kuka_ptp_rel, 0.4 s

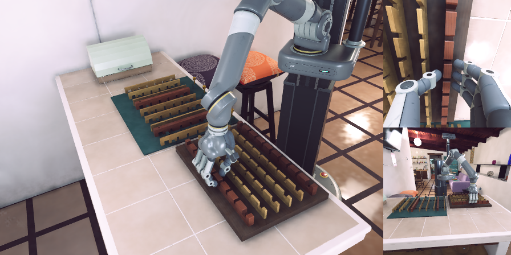R joints 18 54 15 80 -33 53 22, 712 -110 65, 4 -3 -100, 84 -54 5, 25, tips 0 -25 175, 30 23 178, 0 23 178, -30 23 178. Torso joints 862. Base. Camera 1379 243 794, -68 -45 -58, -51 86 -6

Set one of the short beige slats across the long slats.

PTP_REL {A1 0.14, A2 -2.46, A3 0.22, A4 0.10, A5 0.15, A6 2.72, A7 -1.50}
GRIP(26.4)
